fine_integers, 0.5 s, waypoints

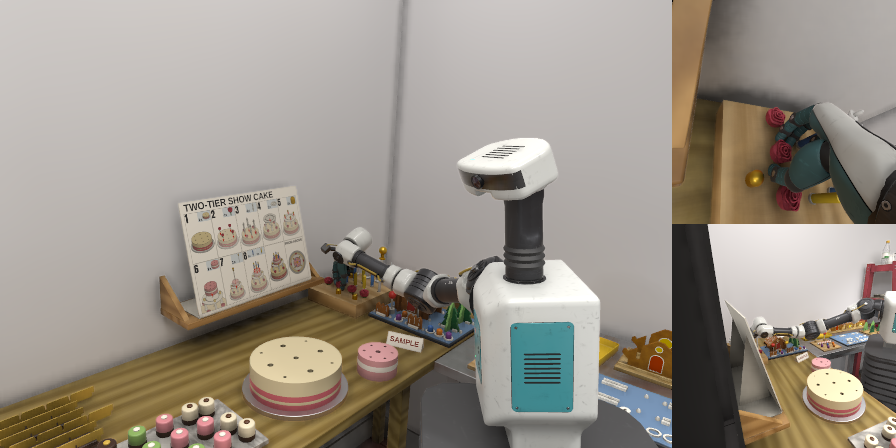R 446 -796 63, 3 -6 -100, 43 -90 7, 29, tips 15 24 124, 24 68 125, 6 68 126, -10 40 66, -22 39 59. Base. Camera 234 828 691, 14 -96 -25, -99 -15 4
44589,-79577,6346,29966,6839,221,2931,1542,2368,12437,2371,6845,12524,602,6752,12561,-1003,4030,6614,-2180,3861,5947,0,0,0

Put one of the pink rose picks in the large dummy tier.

44576,-79608,6399,29963,6831,229,912,1549,3103,12357,2342,6385,12506,602,6063,12453,-1005,4034,6521,-2118,3907,5843,10,6,-1
